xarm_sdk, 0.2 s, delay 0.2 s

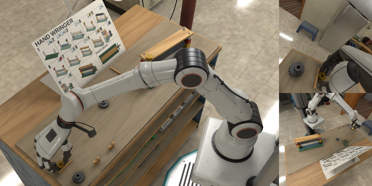R 684 320 33, 0 0 -100, 51 86 0, 26, tips 21 39 176, 34 87 178, 9 86 178, -14 57 94, -30 56 84. Camera 212 754 1172, 20 -59 -78, -94 -33 1
arm.set_servo_cartesian([684.1, 319.6, 33.1, 179.8, -0.2, 149.3])
arm.set_gripper_position(161)
arm.move_thumb(21.4, 39.1, 176.4)
arm.move_index(33.8, 86.8, 178.5)
arm.move_middle(9.1, 85.8, 177.9)
arm.move_ring(-13.8, 57.0, 93.6)
arm.move_little(-30.1, 55.8, 84.3)

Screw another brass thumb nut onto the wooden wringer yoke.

arm.set_servo_cartesian([683.2, 318.5, 31.0, 179.9, -0.2, 149.4])
arm.set_gripper_position(140)
arm.move_thumb(21.2, 41.0, 176.4)
arm.move_index(33.7, 86.5, 177.8)
arm.move_middle(9.1, 79.2, 178.0)
arm.move_ring(-13.8, 56.9, 93.7)
arm.move_little(-30.1, 55.6, 83.6)
